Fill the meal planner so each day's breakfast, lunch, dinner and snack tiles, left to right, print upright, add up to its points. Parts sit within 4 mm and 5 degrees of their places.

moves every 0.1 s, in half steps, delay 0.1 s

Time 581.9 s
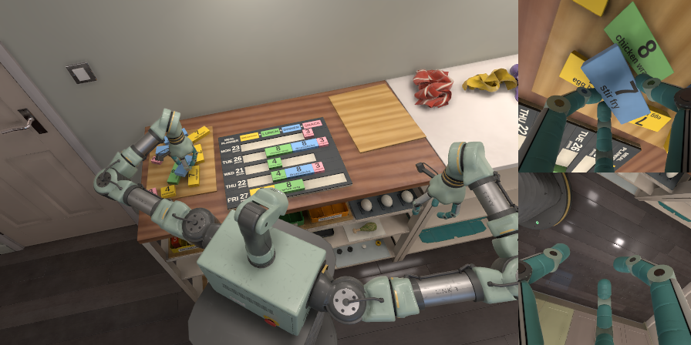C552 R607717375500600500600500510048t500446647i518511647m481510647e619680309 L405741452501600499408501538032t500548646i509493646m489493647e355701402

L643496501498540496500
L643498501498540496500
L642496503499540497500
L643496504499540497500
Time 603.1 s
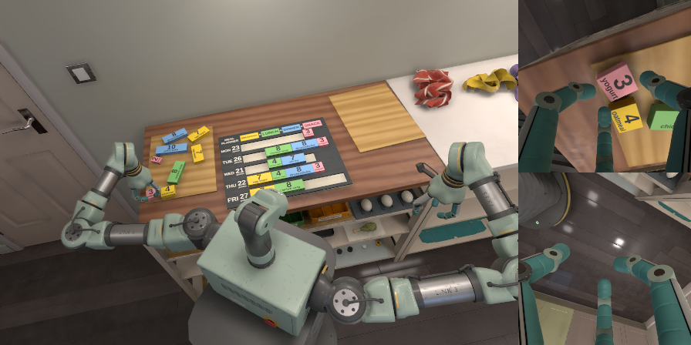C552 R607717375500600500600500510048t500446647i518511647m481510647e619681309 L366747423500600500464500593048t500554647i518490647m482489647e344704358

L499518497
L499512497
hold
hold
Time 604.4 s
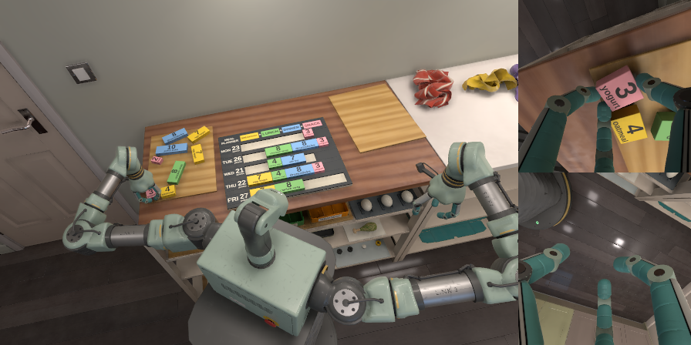C552 R607717375500600500600500510048t500446647i518511647m481510647e619681309 L366751423500600500464500593034t500549647i511493648m489493648e344706357

Lt500487498i495507495m507508495
Lt500486498i497507496m506508495
hold
hold
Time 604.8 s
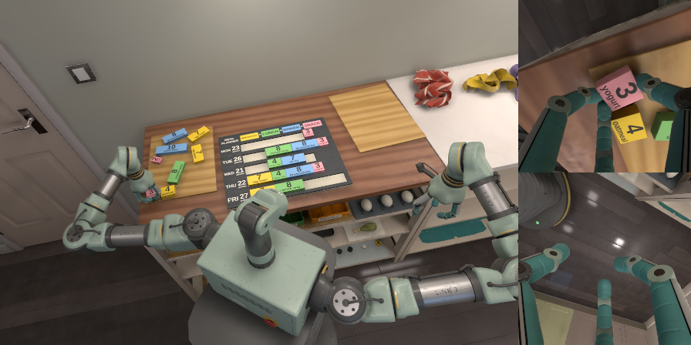C552 R607717375500600500600500510048t500446647i518511647m481510647e619681309 L366752423500600500464500593031t500549646i510494647m491494647e344706357

L499488497
L501478498
L503468499e499490506
L509462501500502500500e499486513
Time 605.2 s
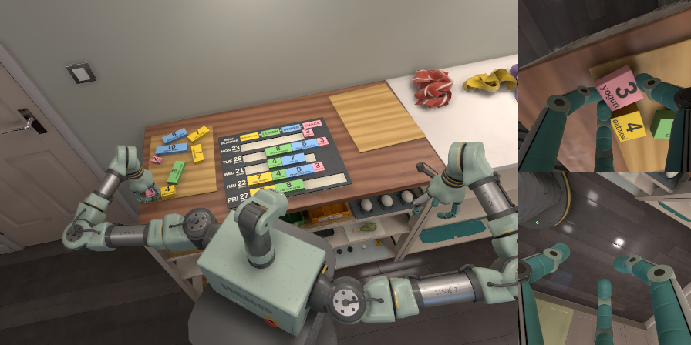C552 R607717375500600500600500510048t500446647i518511647m481510647e619681309 L366750423500600500464500593031t500548646i510494647m491494647e344705357

L527460502e502486527
L551464508e502490543
L581470517498502499500e505496569
L606480523498504499500e510502591
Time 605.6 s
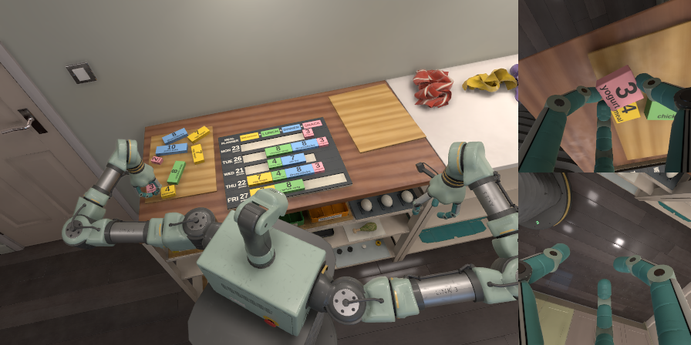C552 R607717375500600500600500510048t500446647i518511647m481510647e619680309 L370743424500600500465500593031t500548646i510494647m491494647e344703362

L624484527498506499500e518502612
L633492528e526502622
L636496527498504499500e539498632
L636496527498504499500
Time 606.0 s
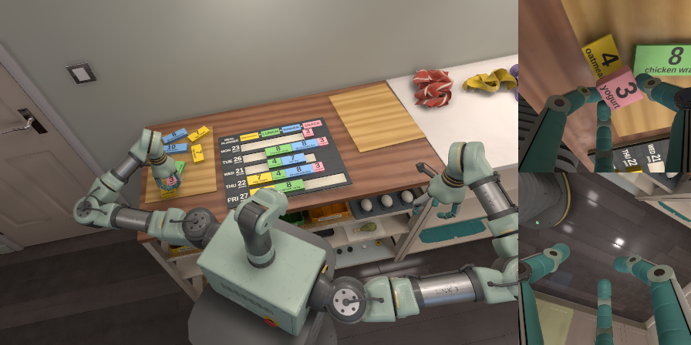C552 R607717375500600500600500510048t500446647i518511647m481510647e619680309 L392741429500600499467501594031t500548646i510494647m491494647e347703381

L636496527498506499500
L636496527
L638498528498504496500
L638498528498504496500
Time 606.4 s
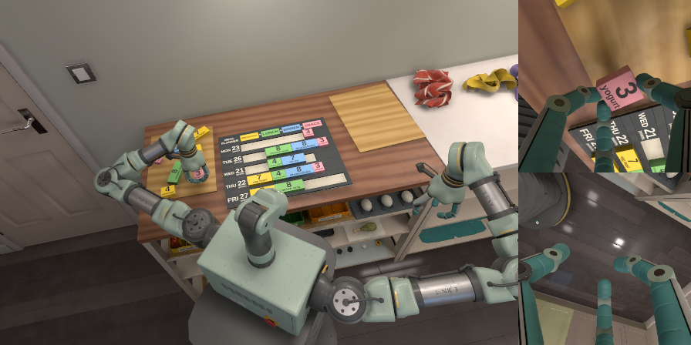C552 R607717375500600500600500510048t500446647i518511647m481510647e619681309 L418741435500600498470502595031t500548646i510494647m491494647e357700406

L635498529497504498500
L635496529498504499500e612478604
L635496529499504497500
L636496527499504497500
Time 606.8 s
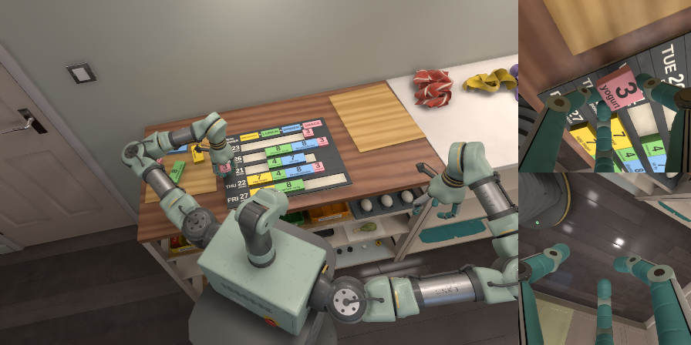C552 R607717375500600500600500510048t500446647i518511647m481510647e619680309 L444741441500600495473505596031t500548646i510494647m491494647e377696428

L636498527499504497500
L635498529499506497500
L635498529
L635498529498504499500
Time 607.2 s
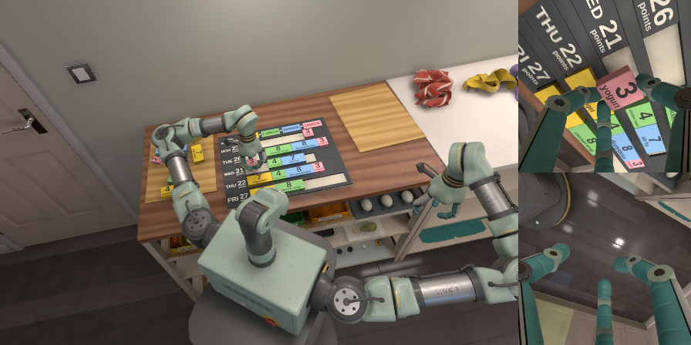C552 R607717375500600500600500510048t500446647i518511647m481510647e619680309 L470741446501600494476506597031t500548646i510494647m491494647e400694443

L635498529498504499500
L635502529498506499500
L633504528
L630508526501504498500
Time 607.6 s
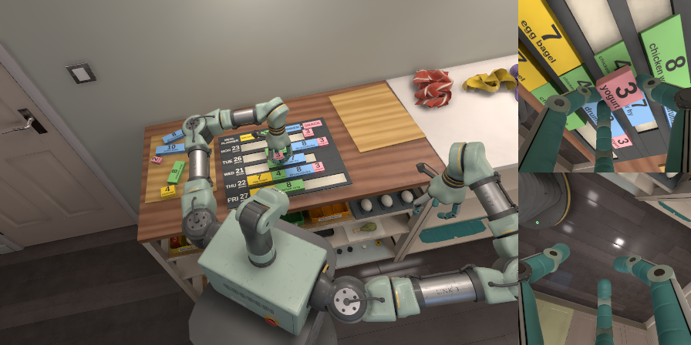C552 R608717375500600500600500510048t500446647i518511647m481510647e619680309 L493741452501600493478507597031t500548646i510494647m491494647e426692449

L616508525501504498500
L598510520499504497500
L568508516
L541506509501502498500
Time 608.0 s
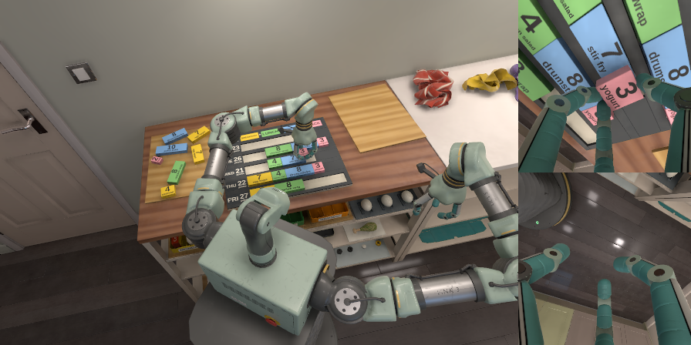C552 R608717375500600500600500510048t500446647i518511647m481510647e619680309 L520743457501600492482508598031t500548646i510494647m491494647e450692448

L518500504
hold
hold
hold
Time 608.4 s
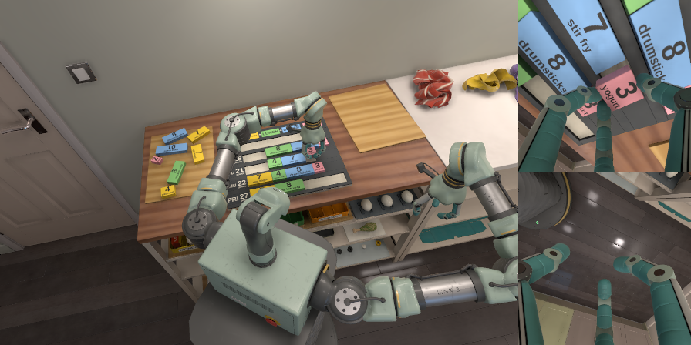C552 R608717375500600500600500510048t500446647i518511647m481510647e619680309 L526744458501600492482508598031t500548646i510494647m491494647e456692447

hold
L496498500
hold
hold
L496498500
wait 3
L498504496503498499500
L497510493506496499500
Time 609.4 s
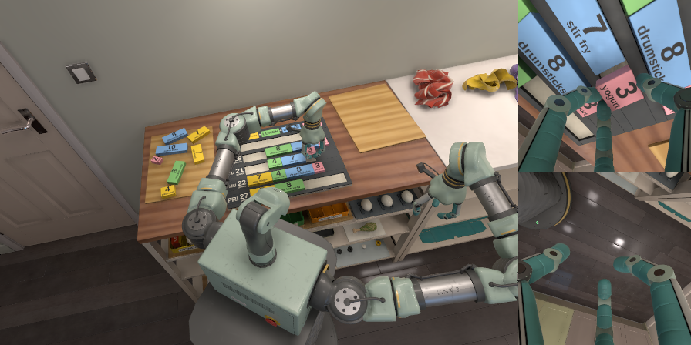C552 R608717375500600500600500510048t500446647i518511647m481510647e619680309 L525744459502600492483508598031t500548646i510494647m491494647e456692447

L496516495
L497514498
L494510499
L492506498
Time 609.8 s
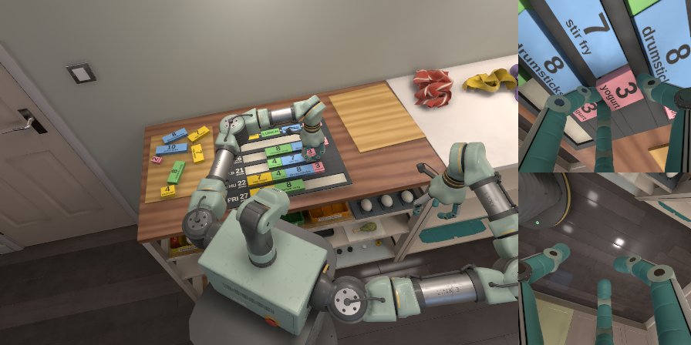C552 R608717375500600500600500510048t500446647i518511647m481510647e619680309 L525746458502600494481506598031t500548646i510494647m491494647e455694447

L492504498
L496504500
L498506499
L498508499
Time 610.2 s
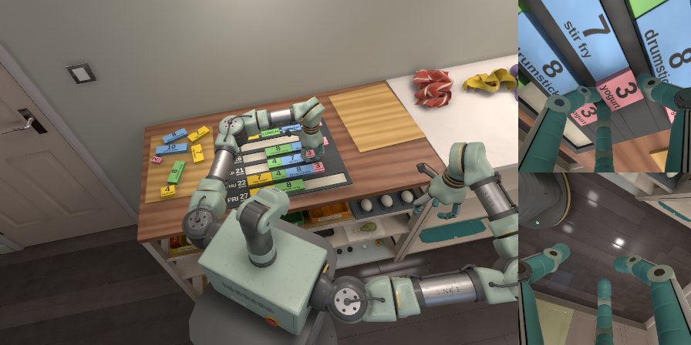C552 R608717375500600500600500510048t500446647i518511647m481510647e619680309 L525748458502600494481506598031t500548646i510494647m491494647e454695448

L497506501
L496504502
L496502502504500500500
L498502499509500501500
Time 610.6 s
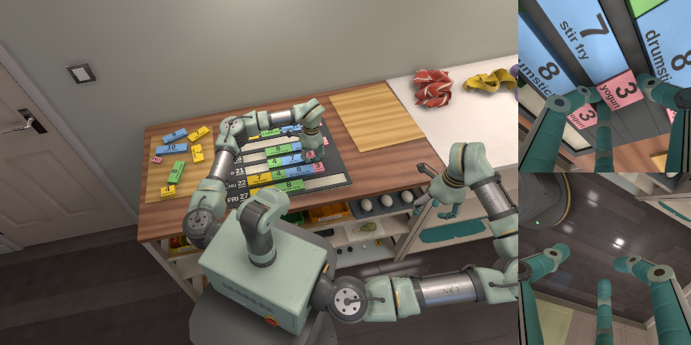C552 R608717375500600500600500510048t500446647i518511647m481510647e619680309 L525750458502600494481506598031t500548646i510494647m491494647e454696448

L499500497511500502500
L499500497509500501500
hold
hold
